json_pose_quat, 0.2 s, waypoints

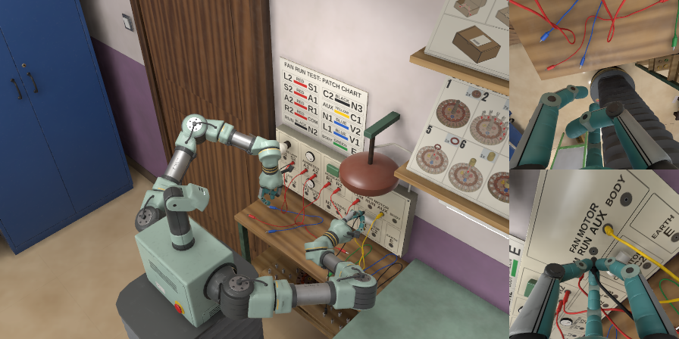R 665 -171 220, 100 1 -1, -1 0 -100, 6, tips 0 -11 145, 9 6 146, -9 5 146. L 501 120 229, 0 0 -100, 31 -95 0, 29, tips 0 -28 102, 17 -10 147, -17 -9 146. Base. Camera -456 -954 1551, 49 60 -63, 73 -68 -7
{"right": {"position": [0.665, -0.171, 0.220], "rotation": [0.501, -0.502, 0.501, -0.496], "gripper": 0.006, "thumb": [0.000, -0.011, 0.145], "index": [0.009, 0.006, 0.146], "middle": [-0.009, 0.005, 0.146]}, "left": {"position": [0.501, 0.120, 0.229], "rotation": [0.001, -0.987, -0.159, -0.003], "gripper": 0.029, "thumb": [0.000, -0.028, 0.102], "index": [0.017, -0.010, 0.147], "middle": [-0.017, -0.009, 0.146]}, "base": [0.000, 0.000, 0.000]}

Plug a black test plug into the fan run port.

{"right": {"position": [0.656, -0.171, 0.224], "gripper": 0.016, "thumb": [0.000, 0.009, 0.133], "index": [-0.018, -0.010, 0.125], "middle": [0.017, -0.010, 0.124]}, "left": {"position": [0.501, 0.122, 0.229], "rotation": [0.004, -0.988, -0.157, -0.002]}}
